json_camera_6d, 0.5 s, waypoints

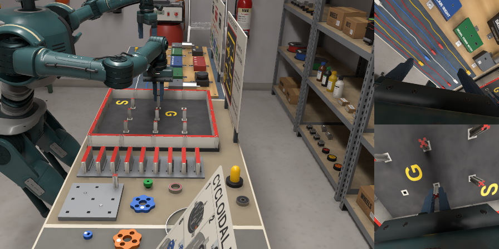R -111 -104 1416, -2 89 45, -100 -1 -2, 11. L -187 -406 1724, -3 89 45, 59 38 -71, 110. Base. Camera 1448, 3 -89 -45
{"right": {"position": [-0.111, -0.104, 1.416], "rotation": [0.014, 0.450, -0.893, -1.000, -0.015, -0.023], "gripper": 0.011}, "left": {"position": [-0.187, -0.406, 1.724], "rotation": [0.808, -0.244, 0.537, 0.589, 0.377, -0.715], "gripper": 0.110}, "base": [0.000, 0.000, 0.000]}

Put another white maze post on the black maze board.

{"right": {"position": [-0.111, -0.093, 1.421], "rotation": [0.014, 0.451, -0.892, -1.000, -0.014, -0.023], "gripper": 0.000}, "left": {"position": [-0.187, -0.406, 1.724], "rotation": [0.808, -0.244, 0.537, 0.589, 0.377, -0.715], "gripper": 0.110}, "base": [0.000, 0.000, 0.000]}
